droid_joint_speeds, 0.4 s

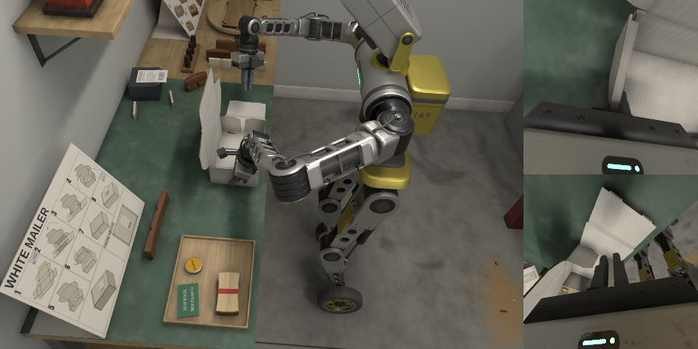R joints 49 50 -42 100 83 -94 87, 450 -218 133, 1 36 -93, -74 -62 -25, 10. L joints 88 36 -118 108 55 -57 85, 463 134 24, 37 -4 -93, -3 -100 3, 9. Torso joints 474. Base. Camera 352 977 1082, 1 -64 -77, -100 -6 4

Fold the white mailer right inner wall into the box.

[-0.19, 0.22, 0.11, -0.29, 0.15, 0.14, -1.11, 1.00, -0.05, 0.17, 0.04, 0.03, 0.01, 0.25, -0.06, 0.96, 0.000, 0.000, 0.000, 0.000]
